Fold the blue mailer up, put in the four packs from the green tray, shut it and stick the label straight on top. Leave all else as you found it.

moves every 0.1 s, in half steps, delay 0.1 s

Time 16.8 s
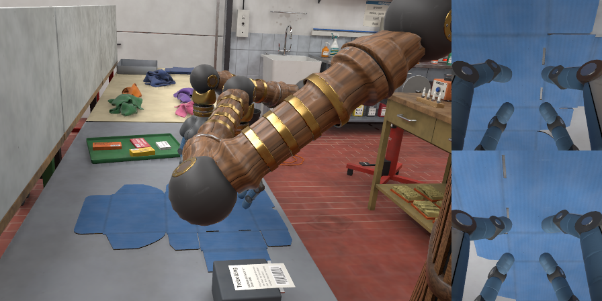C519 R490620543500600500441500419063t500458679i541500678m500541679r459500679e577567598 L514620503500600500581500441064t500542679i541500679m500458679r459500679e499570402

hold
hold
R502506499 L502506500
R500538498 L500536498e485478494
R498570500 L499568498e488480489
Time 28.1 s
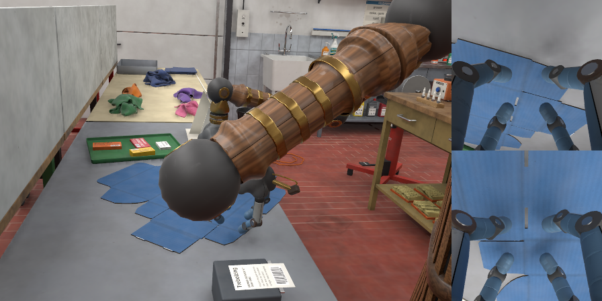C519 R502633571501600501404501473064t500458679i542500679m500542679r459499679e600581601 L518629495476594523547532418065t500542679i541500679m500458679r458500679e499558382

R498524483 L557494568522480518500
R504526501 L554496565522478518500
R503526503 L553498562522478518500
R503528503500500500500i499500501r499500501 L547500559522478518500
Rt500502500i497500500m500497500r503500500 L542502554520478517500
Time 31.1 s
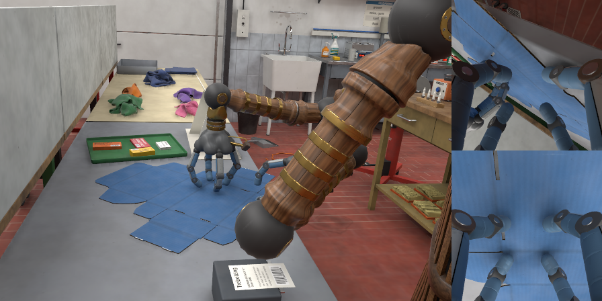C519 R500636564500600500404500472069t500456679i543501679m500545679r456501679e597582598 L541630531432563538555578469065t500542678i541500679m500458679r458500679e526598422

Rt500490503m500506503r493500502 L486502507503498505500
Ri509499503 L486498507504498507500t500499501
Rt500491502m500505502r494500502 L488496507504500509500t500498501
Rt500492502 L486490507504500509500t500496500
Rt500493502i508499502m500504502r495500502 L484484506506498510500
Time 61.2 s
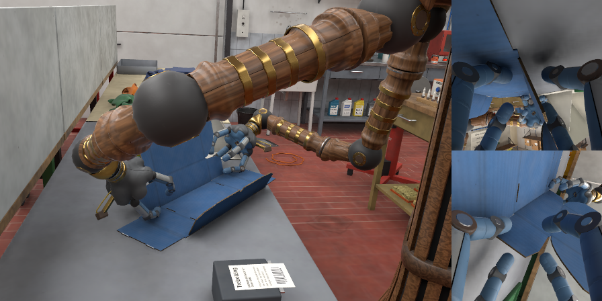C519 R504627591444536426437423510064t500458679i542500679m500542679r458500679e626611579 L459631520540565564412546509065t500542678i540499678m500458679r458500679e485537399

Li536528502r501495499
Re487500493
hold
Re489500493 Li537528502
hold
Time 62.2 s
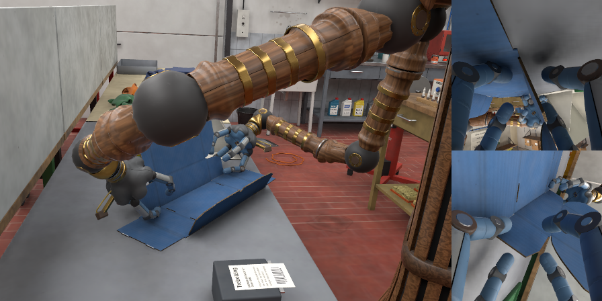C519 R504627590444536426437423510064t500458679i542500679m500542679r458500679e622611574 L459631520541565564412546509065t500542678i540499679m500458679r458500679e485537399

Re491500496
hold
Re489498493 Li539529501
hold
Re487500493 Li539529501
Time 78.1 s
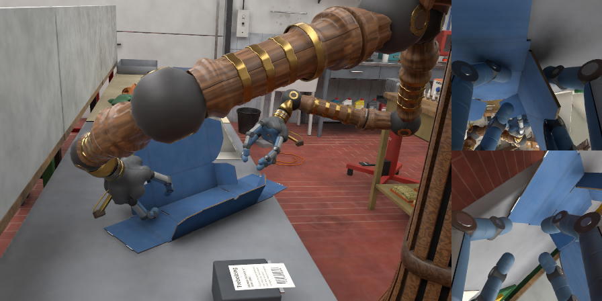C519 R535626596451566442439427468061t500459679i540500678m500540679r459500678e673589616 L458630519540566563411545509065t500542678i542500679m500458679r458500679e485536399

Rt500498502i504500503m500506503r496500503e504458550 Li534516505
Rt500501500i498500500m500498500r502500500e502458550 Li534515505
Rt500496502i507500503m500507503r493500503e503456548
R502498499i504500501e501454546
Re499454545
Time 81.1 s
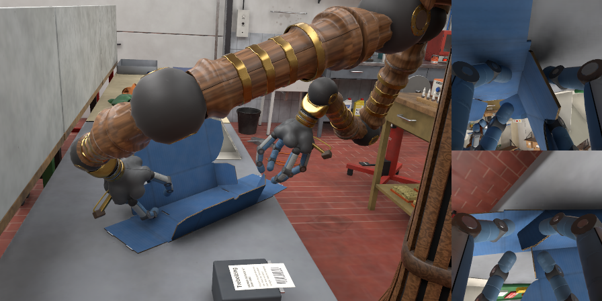C519 R546618545460591509409462487053t500464679i537500679m500537678r464500678e633599610 L458630519540566563411545510065t500542678i541500679m500458679r458500679e485536399

R500500490502504499500 Li535515504
R502500492502504499500
R506502491502502499500e479498501 Lr503497500
R512510493501502496500e446466553
R512514493501502494500e408432589 Li535515503
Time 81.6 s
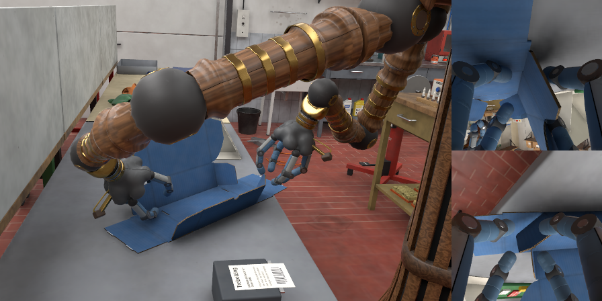C519 R546618543462592513408463488053t500464679i537500679m500537678r464500678e629601606 L458630519540566563411545510065t500542678i541500679m500458679r458500679e485536399

R505506495503502497500e383410591
R498496493502502499500e368398577 Lr503498499
R490486489502504500500e361396552
R490486481504506499500e389436508
R494494474505508495500e413468477 Lr502498499
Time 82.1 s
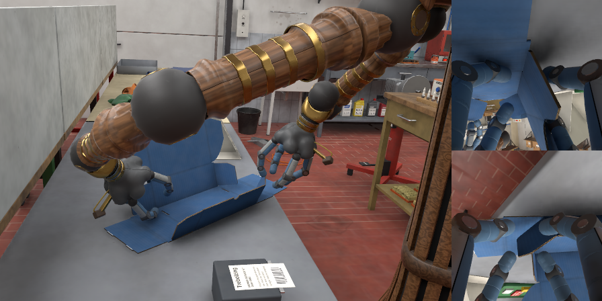C519 R547619541464592517407465490053t500464679i537500679m500537678r464500678e597578626 L458630519540566563411545510065t500542678i542500678m500458679r459500679e485536399

R498500473506510493500e398446473
R500502473508510494500e383424471 Li535516505
R498502475508510494500e395428466
R495516488505506495500e432442483 Lr502497499
R490530506e466450506
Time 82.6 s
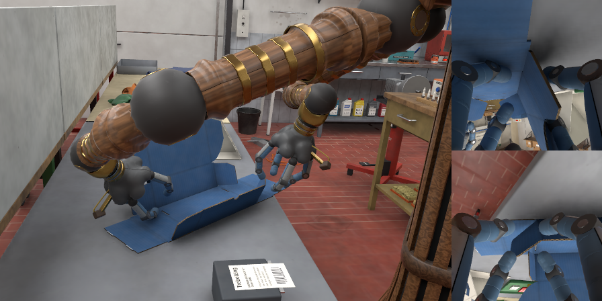C519 R545618533470592527405470497053t500464679i537500679m500537678r464500678e569563617 L458630519540566563411545510065t500542678i542500678m500458679r458500679e485536399

R490536514e478452515
R490532514e480456514
R496520507498500500500e489474510
R500506502
Li535516505
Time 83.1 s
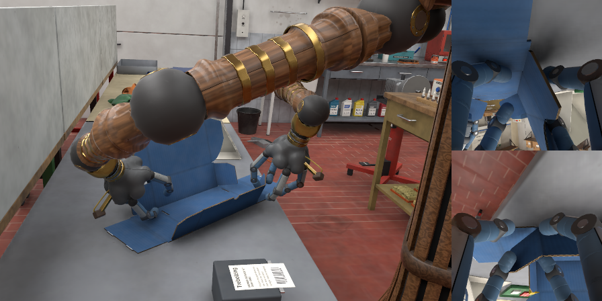C519 R543626535471591528404471497053t500464679i537500679m500537678r464500678e561552618 L458630519540566563411545510065t500542678i542500678m500458679r458500679e485536399

hold
Li534516505
hold
R501500502500496498500e491482502
R501498504503488497500e473452502
R501498506505482495500i499500500m500499500r501500500e469444501
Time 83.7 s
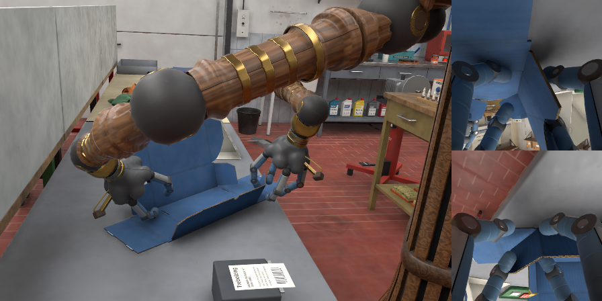C519 R543626535472592528404471496053t500464679i537500679m500537678r464500678e561550619 L458630519540566563411545510065t500542678i541500679m500458679r458500679e485536399

R502498509504482493500
R500498508504478493500t500502500
R499496512508472492500t500506498i493500498m500494498r506500498
R499496514511468490500t500510496i488500495m500488495r512500495e481452503
R494496515509466490500t500513495i482500493m500483493r517500493
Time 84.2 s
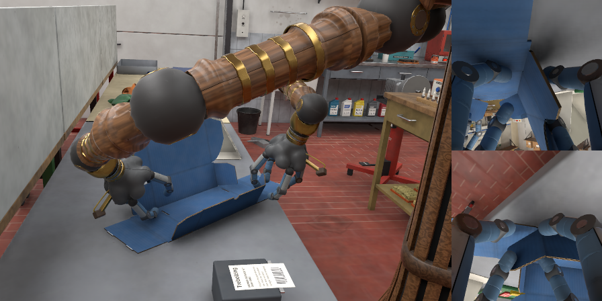C519 R542626537471592527405477478051t500465679i536500679m500536678r465500678e555539619 L458630519540566563411545510065t500542678i541500679m500458679r458500679e485536399

R492496517508466492500t500507497i490500496m500490496r510500496
R493498519508468492500t500493503i508500504m499506504r491501505 Lr503497499
R494498517509468490500t500491504m499506504
R491498518511466490500m499506504r486503507e487450501
R489496518510466492500i503500502m500501501r495501502e489448503
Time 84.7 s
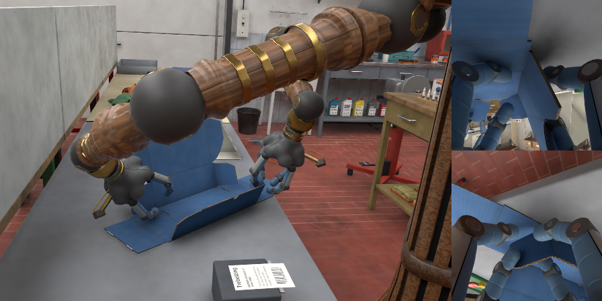C519 R540625541471592526417489445043t500469678i529500677m500532678r471499677e552526621 L458630519540566563411545510065t500542678i541500679m500458679r458500679e485536399

R488496514508466492500e491450502
R488496514508466492500m500498499r502500499
R488496514510466492500m500497499r502501500 Lr504497499
R488496514510468492500t500501500r502501500 Lr504497498
R488496514510468492500m500495498
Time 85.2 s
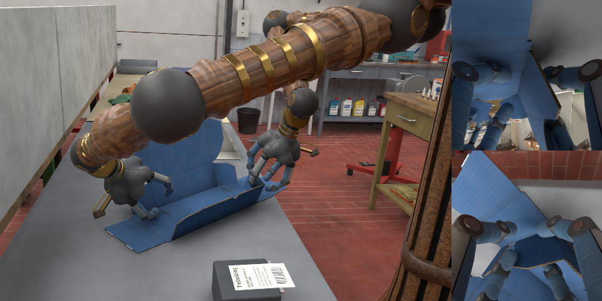C519 R537624545469592525437500422047t500468679i532500679m500535680r467499679e549513620 L458630519540566563411545510065t500542678i541500679m500458679r458500679e485536399

R488496514510466492500i497500499m500494498r502501499
R487494511510466492500t500504498i493500497m500489496r506502497e490452489 Li535516505
R485494509510468492500t500507497i488500495m500484493r511502495
R486496507510468492500t500500501i501500501m500494498r498503501 Lr503497499
R486496507511466490500t500497502i503500502r497503502 Li535517504
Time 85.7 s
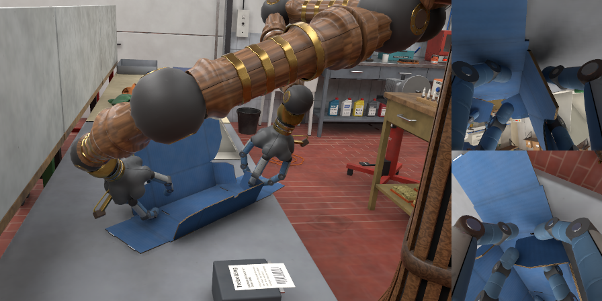C519 R532623548468592524468513406043t500472677i526500676m500535680r474497676e547501618 L458630519540566563411545510065t500542678i542500679m500458679r459500678e485536399

R486496505511466490500t500499500i499500500m501490496r501504500 Li535517504
R487496503510466492500t500499500i503500501m502493498r495504502e489458479 Lr503497500
R487496503512466493500m502492498r494505502
R487494503512466493500t500499501m502491498r493506503e494474484
R485496501510466492500m503489497r494506503e502492500 Li535518504r502496500
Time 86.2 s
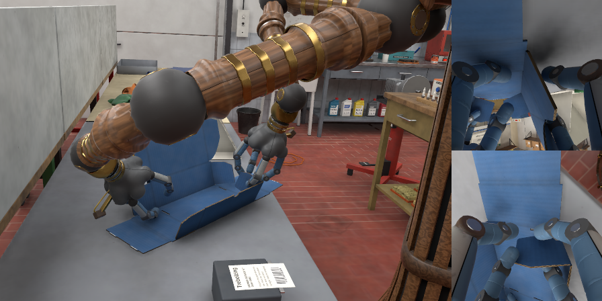C519 R528622549468592523501524403047t500470678i528500678m498537681r473497678e544491613 L458630519540566564411545509065t500542678i542499679m500458679r459501679e485536399

R486498499510466492500m503487496r495506502e500498498
R485496494512466493500m504485495e496496493
R486498490512466493500m504484494r496506501e496506493
R485498484512466493500m502491496r500503499e493506488
Rm499503501r503498499e496506493 Li535519503r502495499
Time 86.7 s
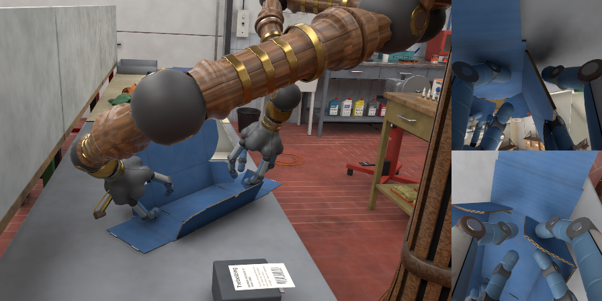C519 R524621547468592522534533412036t500470679i530500679m501525677r467503680e543490612 L458630519540566564411545509065t500542678i542499679m500458679r459501679e485536399

R505500505497508503500m498506502r503497499
R515502514490526508500t500499500m499507502
R517502514488532507500e517522531 Lr501495499
R515502514488534507500i501500500m500503501r500499500 Li535520503
R514502510490532508500 Li534520503
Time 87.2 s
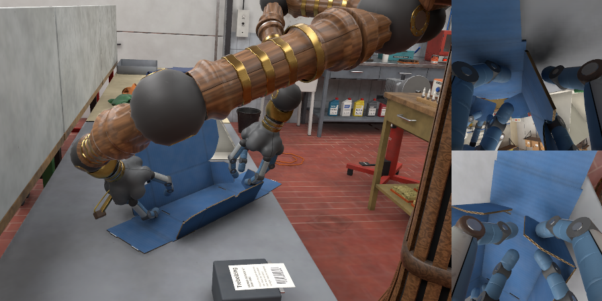C519 R525621548467592522526531409041t500469679i531500679m500530678r469501679e545494616 L458630519540566564411545509065t500542678i542499679m500458679r459500679e485536399

R515504508490532508500t500499500r499500500
R515504508488532507500r499500500
R515502508487532509500t500498500i501500500m500501500r498500500 Lr501495500
R513502507489532510500t500499500r499500500e517528523
R513504507490530508500t500499500i501500500m500502500r498500500
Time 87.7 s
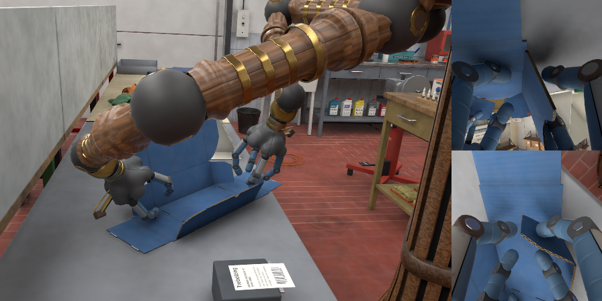C519 R528622550468592522494521402044t500468679i532500679m500531679r468500679e551503624 L458630519540566564411545509065t500542678i542499679m500458679r459500678e485536399

R514504503490530508500i501500500r499500500 Li534521503
R512502503490532508500t500498500i502500500m500502500r498500500
R512502501488532507500 Lr501495500
R512502501488532507500i502500500m500502500
R512502501490532508500r499500500e516532512 Li535521503
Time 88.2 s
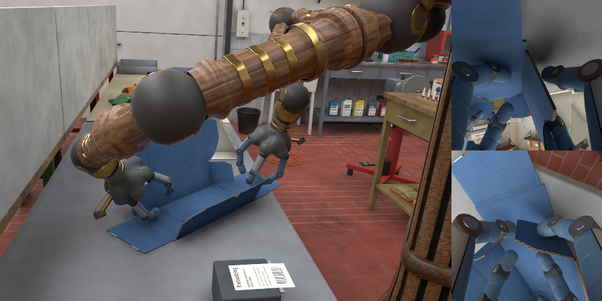C519 R531623551468592522464509407048t500466679i534500679m500534679r466500679e556512629 L458630519540566564411545509065t500542678i542499679m500458679r459500679e485536399

R511502499490530508500t500498500i502500500m500502500r498500500
R511500497490530508500 Lr501495500
R513496497490532508500t500497500i502500500m500502500r497500500 Li535522503
R517492498490532508500i502500500m500502500
R520480495490528508500t500498500i503500500m500503500r497500500
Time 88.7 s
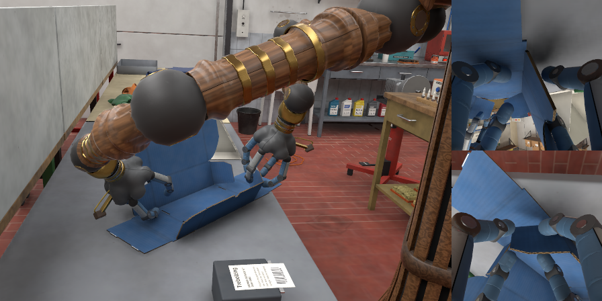C519 R534623551468592522437497422053t500463679i536500679m500536679r464500679e561523633 L458630519540566564411545509065t500542678i542499679m500458679r458500679e485536399

R523460489492522506500i502500500
R521460491495514505500e501496502 Lr501496499
R511480497e498492500
Re500498500
Li535522503
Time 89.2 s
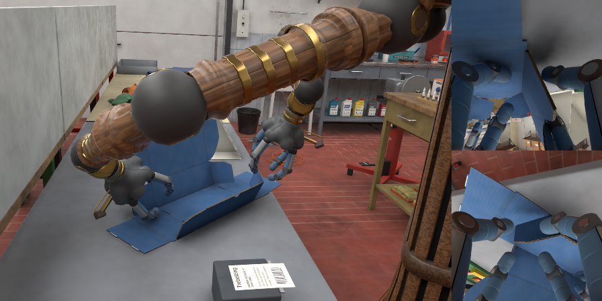C519 R539615549467592522425489435058t500462679i539500679m500539679r461500679e564526634 L458630519540566564411545509065t500542678i542500679m500458679r458500679e485536399

hold
R508498502498508500500t500501500i497500499m500497499r503500499
R519494505494522501500t500507498i489500496m500489496r511500496
R526494504489530501500t500505500i496500500m500495500r505500500
R528498505489532503500t500507497i490500496m500490496r511500496 Li535523503
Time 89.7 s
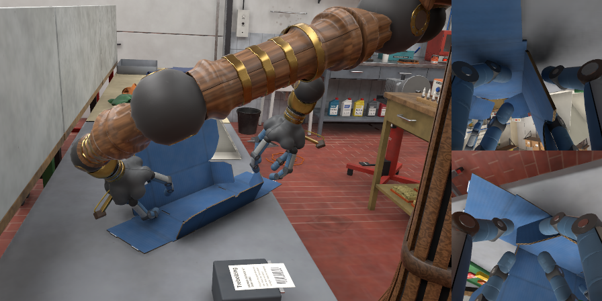C519 R541615549469592523420487441052t500463678i535500678m500535678r464500678e566528635 L458630519540566564411545509065t500542678i542500679m500458679r458500679e485536399

R523502506491532502500t500499501i502500502m500503502r498500502
R520506503489532501500t500504499i494500498m500494498r506500498e527534509
R518508502489532501500t500511496i484500493m500484493r515500493
R516510502489532501500t500500501i499500500m500499500r501500500
R514512503489532503500t500494503i508500504m500508504r492500504
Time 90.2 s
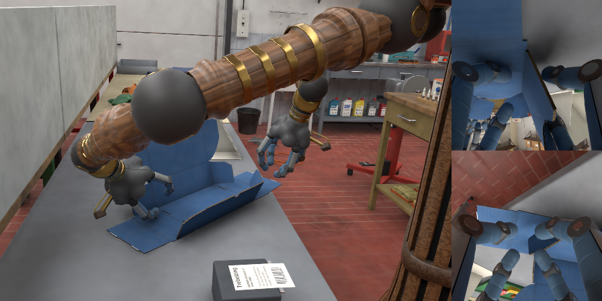C519 R547616550474594521406481470034t500472676i525500675m500525675r475500675e574539638 L458630519540566564411545509065t500542678i542500679m500458679r458500679e485536399

R512514503491532504500i513500506
R510516502491530502500
R507520504489532501500t500499500e535532507
R505522505489532501500
R502524507489532501500r499500500
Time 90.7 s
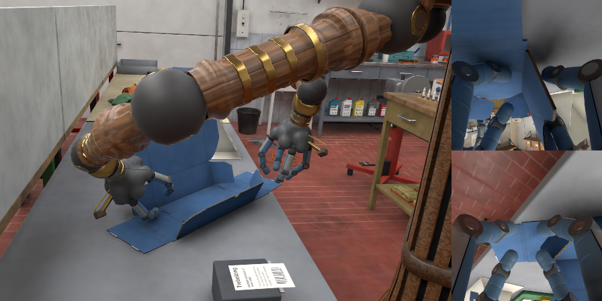C519 R550620551478596519403478502047t500466679i533500679m500533679r467500679e584550639 L458630519540566564411545509065t500542678i542500679m500458679r458500679e485536399

R501526506489532503500
R498528508489532503500
R489524495493524502500
R476514473
R465506458e459518465
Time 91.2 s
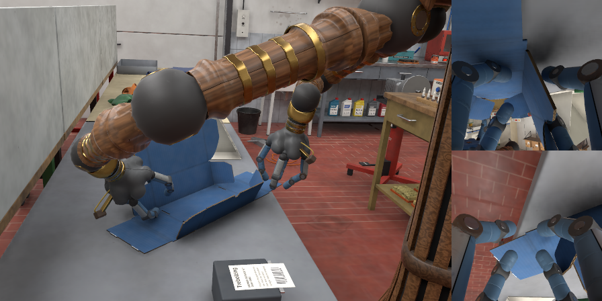C519 R549627552482597516408477532047t500466679i533500679m500533679r466500679e594560639 L458630519540566564411545509065t500542678i542500679m500458679r458500679e485536399

R463504456500500500500e454512462
R461500466497500497500m500501500e466508471
R457496481490500491500e483502486
R457494491487500486500
R460494496487498486500
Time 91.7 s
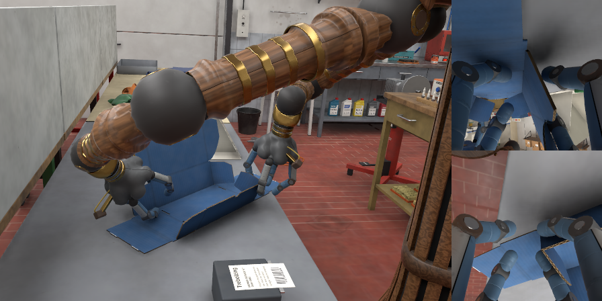C519 R538628542485598513408482534047t500466679i533500679m500533679r466500679e584563630 L458630519540566564411545509065t500542678i542500679m500458679r458500679e485536399

R463494491488498489500m501501500
R465496481491500494500
R470498472497500497500i501503500
R474500471m503501500
R494500490i501504500
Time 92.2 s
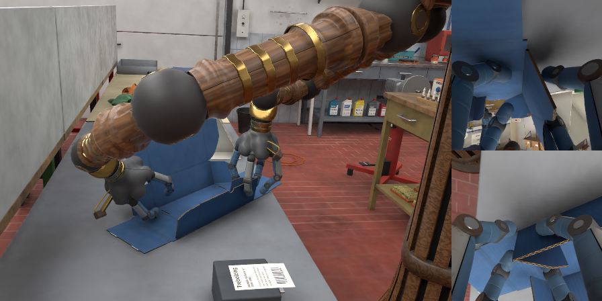C519 R530627538495600505406493534048t500466679i533498679m498534679r466500679e579564626 L458630519540566564411545509065t500542678i542500679m500458679r458500679e485536399

R525500525501500504500e524494527
R551498543506500510500i500504500e541490543 Lr501496500
R565498537511500515500i498503499m501499500e541496535
R566496533511500513500i497502499m501498500e536494529
R558492539508500508500m500498500e538486536
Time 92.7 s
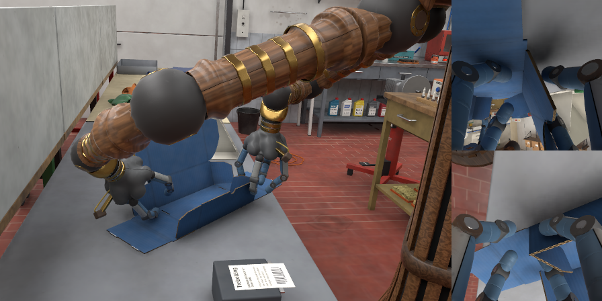C519 R536627542488599509407486534049t500466679i536502679m501535679r466500679e585563631 L458630519540566563411545509065t500542678i542500679m500458679r458500679e485536399

R550486549505500503500i499499500m499499500e545478544
R541480558i500498500e550472547
R527482548m499500500e542474539
R513492524
hold
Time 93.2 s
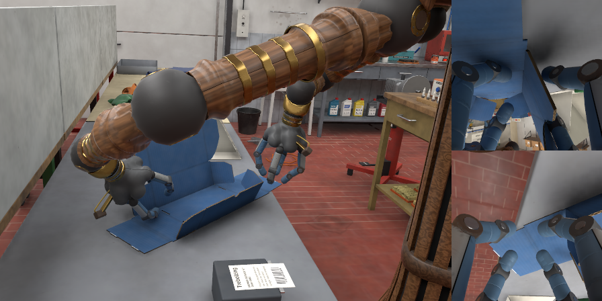C519 R548623555484598513408480533048t500466679i534501679m500534679r466500679e597557642 L458630519540566564411545509065t500542678i542500679m500458679r458500679e485536399

hold
hold
R496502517496490509500t500498500i503500500m500503500r497500500 Lr501497499
R491504537489478518500
R489504545487472519500t500495500i505500500m500505500r495500500 Lr502497499
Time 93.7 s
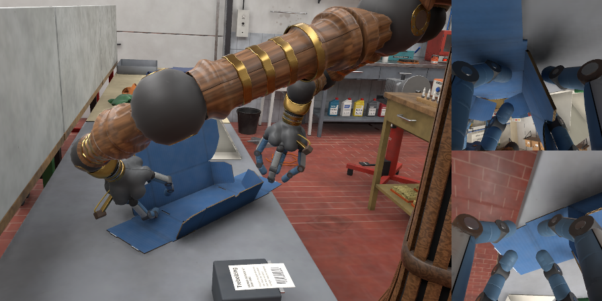C519 R548623557482598512407479530049t500466679i534500679m500534679r466500679e600556645 L458630519540566564411545509065t500542678i541500679m500458679r458500679e485536399

R489504543487470519500t500498500i502500500m500502500r498500500
R489504543489470520500t500495500i505500500m500505500r495500500
R489504543487472519500e595440542
R489504543487472519500e592436537
R489504545486472521500
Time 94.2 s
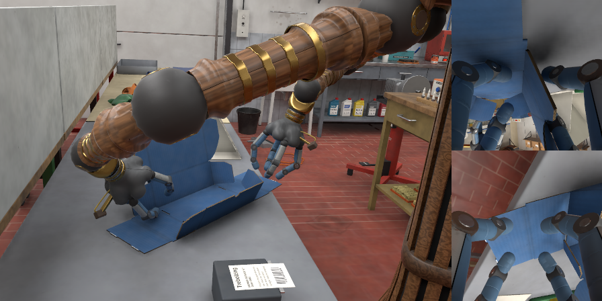C519 R544624568464593494407464508061t500460679i540500679m500540679r460500679e624541658 L458630519540566563411545509065t500542678i542500679m500458679r458500679e485536399

R487502544486472521500
R488504542487470519500
R488504542487470519500 Li535522503
R487504544487472519500
R487504544487472519500
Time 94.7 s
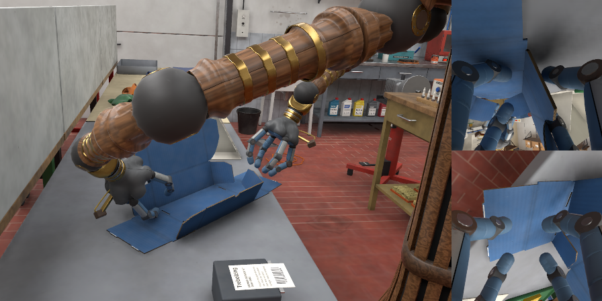C519 R540625577453584475414449490063t500459679i542500679m500541679r458500679e642524664 L458630519540566563411545509065t500542678i542500679m500458679r458500679e485536399

R487504544486472521500 Li535521503r502496500
R485504544486472521500
R485504544489472520500
R483504545489472520500
R486504542489474518500e438468493
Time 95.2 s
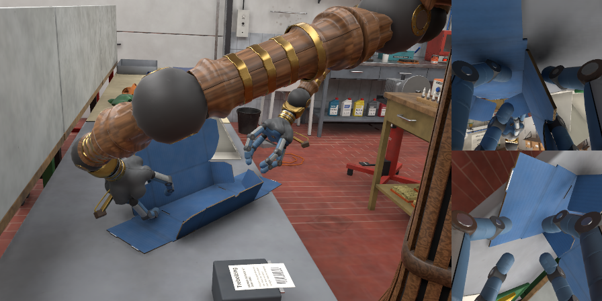C519 R537626589448571452430432477063t500459679i542500679m500541679r458500679e631502666 L458630519540566563411545509065t500542678i542500679m500458679r458500679e485536399

R494502523493482511500e472498495
R501500506 Le508520502
Lr502496499
hold
hold
